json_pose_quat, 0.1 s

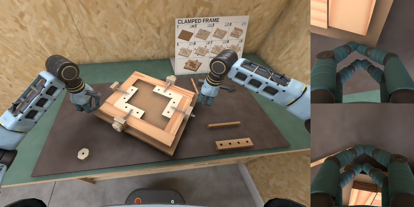R 513 -227 55, 7 0 -100, -95 30 -7, 0, tips 19 -3 131, 19 10 131, -19 7 131, -19 -7 129. L 465 283 65, 6 1 -100, -96 26 -5, 0, tips 15 -2 127, 19 -13 132, -19 -8 130, -19 5 131. Base. Head 0 52. Camera 128 -1 529, 61 0 -79, 0 -100 0
{"right": {"position": [0.513, -0.227, 0.055], "rotation": [0.031, -0.592, 0.805, -0.020], "gripper": 0.000, "thumb": [0.019, -0.003, 0.131], "index": [0.019, 0.010, 0.131], "middle": [-0.019, 0.007, 0.131], "ring": [-0.019, -0.007, 0.129]}, "left": {"position": [0.465, 0.283, 0.065], "rotation": [0.025, -0.608, 0.793, -0.013], "gripper": 0.000, "thumb": [0.015, -0.002, 0.127], "index": [0.019, -0.013, 0.132], "middle": [-0.019, -0.008, 0.130], "ring": [-0.019, 0.005, 0.131]}, "base": [0.000, 0.000, 0.000], "head": [-0.001, 0.907]}

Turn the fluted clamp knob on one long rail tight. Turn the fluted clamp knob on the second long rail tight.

{"right": {"position": [0.592, -0.195, 0.056], "rotation": [0.125, -0.715, 0.679, -0.108], "thumb": [0.019, -0.001, 0.130], "index": [0.019, 0.006, 0.129], "middle": [-0.019, 0.003, 0.129], "ring": [-0.019, -0.006, 0.130]}, "left": {"position": [0.382, 0.253, 0.058], "rotation": [-0.073, -0.722, 0.686, 0.062], "thumb": [0.018, -0.001, 0.128], "index": [0.019, 0.002, 0.127], "middle": [-0.019, 0.000, 0.127], "ring": [-0.019, -0.003, 0.127]}, "head": [0.001, 0.908]}
